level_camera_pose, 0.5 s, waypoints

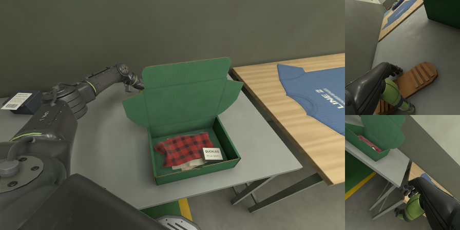R 517 423 16, -5 99 16, -23 -17 96, 44, tips 15 17 124, 21 77 125, 4 77 125, -13 77 121, -28 79 110. L -125 576 606, 1 100 0, -95 1 -32, 96, tips 15 9 124, 21 -103 125, 4 -103 125, -13 -103 121, -28 -102 104. Base. Head 27 49. Camera 591, 0 75 66, 100 0 0
R629606254495599516477483596044t500500500i500500500m500500500r500500500l500500500 L469644402501600500405501468096t500500500i500500500m500500500r500500500l500500500 B500500500 E500500

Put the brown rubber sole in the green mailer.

Rt500501500 L469644402501600500406501467082t500490500i500506500m500509500r500509500 E499500
